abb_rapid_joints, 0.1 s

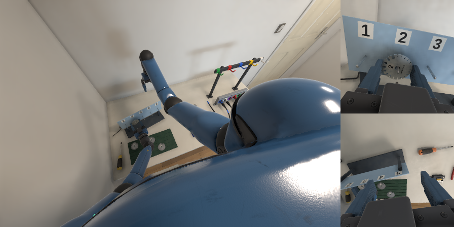R joints 0 49 66 0 -115 0, 682 -216 344, 0 0 -100, 0 -100 0, 94. L joints -39 10 53 -114 -48 125, 586 -4 145, 100 6 -3, 6 -100 0, 59. Torso joints 816. Camera 91 -34 928, 47 -27 -84, -49 -87 0
T_ROB_R: MoveAbsJ [0.0,49.0,65.6,0.0,-114.6,0.0], vmax, fine, tool0;
T_ROB_R: g_MoveTo 94.0;
T_ROB_L: MoveAbsJ [-39.5,10.2,53.0,-113.7,-48.1,125.1], vmax, fine, tool0;
T_ROB_L: g_MoveTo 58.6;
Set_torso [815.8];

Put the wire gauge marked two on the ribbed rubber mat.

T_ROB_R: MoveAbsJ [0.0,48.9,65.9,0.0,-114.7,0.0], vmax, fine, tool0;
T_ROB_L: MoveAbsJ [-41.3,7.5,57.1,-111.2,-49.1,122.5], vmax, fine, tool0;
T_ROB_L: g_MoveTo 48.7;
